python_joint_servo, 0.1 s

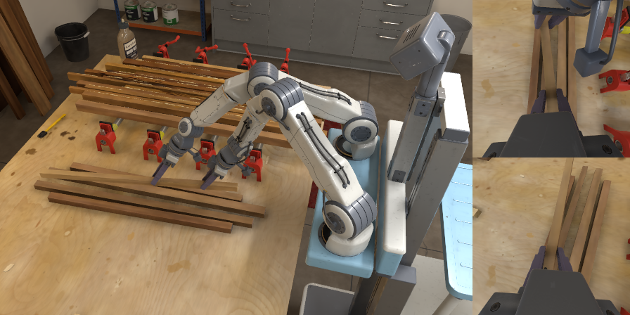R joints -11 60 77 52 15 -51, 920 -17 162, 50 30 -81, 29 -94 -17, 24. L joints -34 45 110 83 -17 -44, 747 -44 159, 51 0 -86, 14 -99 9, 21. Torso joints 892. Camera 368 973 1297, 19 -70 -69, -97 -25 0
right.servo_j([-0.184, 1.039, 1.349, 0.905, 0.256, -0.885])
right.gripper.move(0.024)
left.servo_j([-0.590, 0.792, 1.922, 1.457, -0.292, -0.762])
left.gripper.move(0.021)
torso.move(0.892)

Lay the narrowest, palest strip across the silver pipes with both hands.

right.servo_j([-0.061, 0.995, 1.367, 0.930, 0.328, -0.979])
right.gripper.move(0.000)
left.servo_j([-0.672, 0.801, 1.779, 1.867, -0.298, -1.173])
left.gripper.move(0.000)
